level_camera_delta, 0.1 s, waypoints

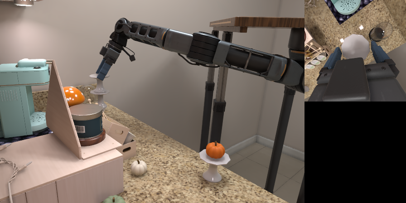R -222 202 995, -48 87 -13, -26 0 97, 94. Camera 420, 1 31 95, 100 -2 0

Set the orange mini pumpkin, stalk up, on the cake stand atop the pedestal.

R506488499500500500500
